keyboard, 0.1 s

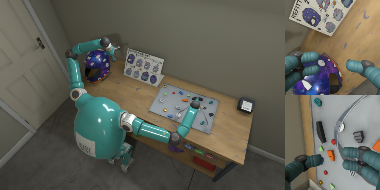R 398 1248 853, 27 79 55, -29 62 -73, 30, tips 0 -24 129, 12 23 131, -12 23 130. L -291 989 1215, 12 91 40, 8 39 -92, 41, tips 0 30 129, 12 -29 131, -12 -29 131. Base. Camera 2211, -4 79 62, 100 5 0

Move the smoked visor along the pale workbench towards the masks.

R> d2 f4 w1 e1 j1
